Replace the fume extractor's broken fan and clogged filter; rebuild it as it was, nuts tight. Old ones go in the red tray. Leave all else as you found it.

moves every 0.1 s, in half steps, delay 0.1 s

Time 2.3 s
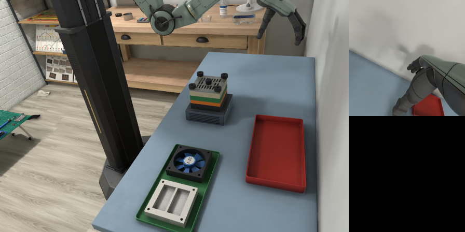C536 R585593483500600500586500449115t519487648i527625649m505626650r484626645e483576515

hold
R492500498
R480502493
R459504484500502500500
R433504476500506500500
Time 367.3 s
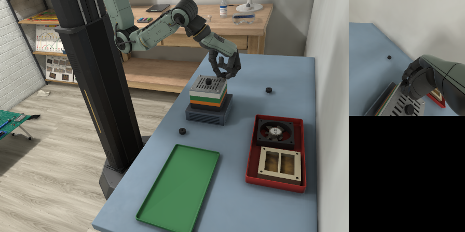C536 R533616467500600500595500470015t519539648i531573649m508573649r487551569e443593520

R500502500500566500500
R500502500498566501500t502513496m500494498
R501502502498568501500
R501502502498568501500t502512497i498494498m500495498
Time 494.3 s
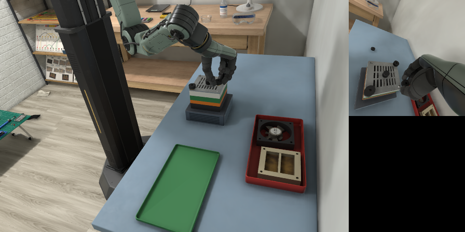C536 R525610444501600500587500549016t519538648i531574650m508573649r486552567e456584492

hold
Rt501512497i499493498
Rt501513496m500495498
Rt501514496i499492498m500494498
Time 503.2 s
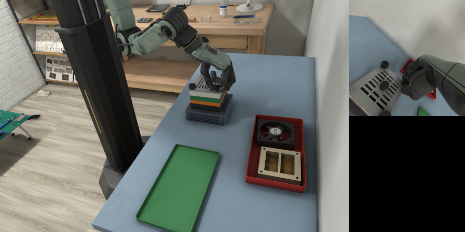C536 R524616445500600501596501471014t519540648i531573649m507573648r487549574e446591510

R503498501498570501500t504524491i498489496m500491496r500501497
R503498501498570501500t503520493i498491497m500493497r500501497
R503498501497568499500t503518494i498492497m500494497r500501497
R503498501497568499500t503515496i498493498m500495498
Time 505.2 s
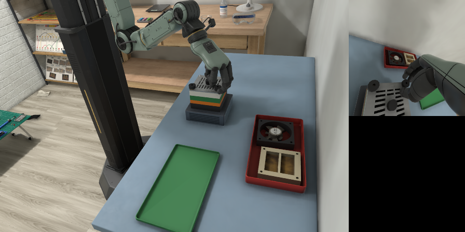C536 R524616446500600500560500420027t519533648i531579650m508580649r487550569e444593519

R499500498502434499500r500499507
R501500497502434499500r500500505
R502500499502430499500m500501500
R500500500502428499500
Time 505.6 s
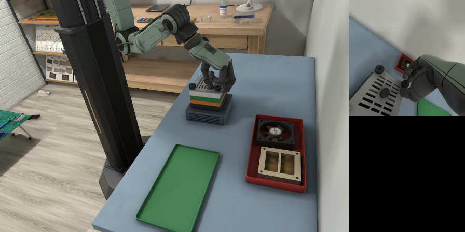C536 R524616445500600500592500460028t519532648i531580650m508580650r487548578e444592515

R499500498502424499500r500500501
R499500498501420502500
R499500498501422502500t500502500i500498500m500497500
R501500497503430501500t500504500i500495500m500495500
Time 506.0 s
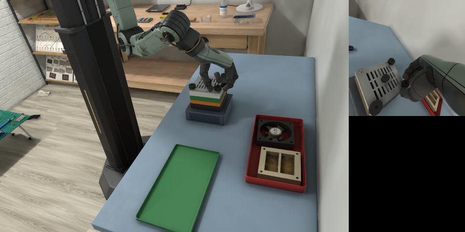C536 R524616445500600499598500518028t519532648i531580650m508581650r487548580e449589504

R502498499503444501500t500504500i500495500m500495500
R500498500503470501500t500504500i500495500m500495500
Rt500503500i500499500
Rt501507498i499495498m500497498r500500499
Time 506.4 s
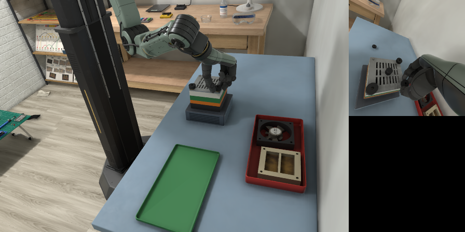C536 R524616445500600500587499549019t520536649i531575650m508574650r487548580e455585494

Rt502518494i498490496m500493496r500500497
Rt502518494m500492496r500500496
Ri499490497r500500496
R501498502500518500500t502516495r500500497
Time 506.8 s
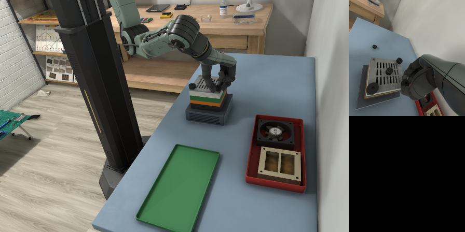C536 R524616445500600501587500549015t519539648i531574649m508573649r487548576e455585494

R501498502498542501500r500500497
R499500503498564501500r500501497
R499500503500578500500t503519494i498490497m499492497r500501497
R499500503499580498500t503520493i498489497m499491497r500501497
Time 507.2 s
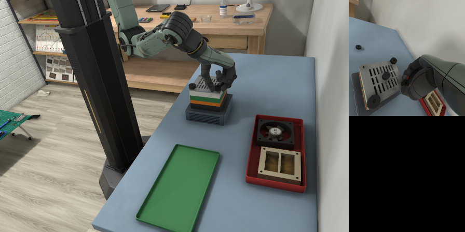C536 R524616445499600501599500515015t519539648i531573649m508573649r487549572e451588500

R501500502499578498500t503521493r500501497
R501500502498574501500t503520494m500492497r500501497
R501500502498572501500t503518494i498491497m500493497r500501498
R501500502498568501500t503516495i498492497m500494497r500501499
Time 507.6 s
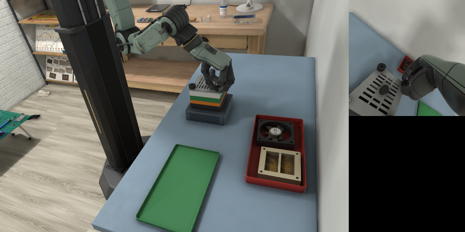C536 R524616445500600501591500458014t519539648i532573650m507572649r487550568e445592513

R501500502498566501500t503514496i498493498m500495498
R501500502500568500500t503513496
R501500502499568498500m500495498
R503500501498568501500t502512497
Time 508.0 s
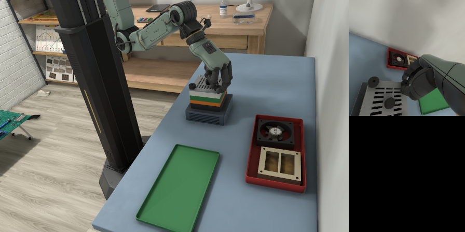C536 R524616445501600501558500418015t520539648i531574650m508573649r487551568e443593519

R503500501499570503500
R503500501499572503500m500496498
R503500501499576503500
R503500501500572500500t501506498i499497499m500498499
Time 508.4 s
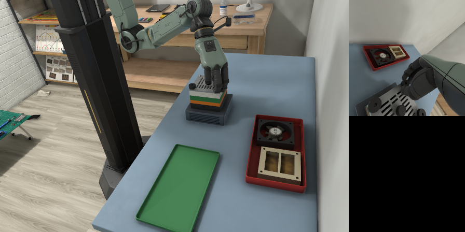C536 R524616445501600500508500400015t519538648i531573650m508573649r487551568e448592518

R503500501500562500500t501500500i500500501m500499500
Rt501499500i500501500m500501500
R501500502502486503500
R500500500501450502500t501499500i500501500
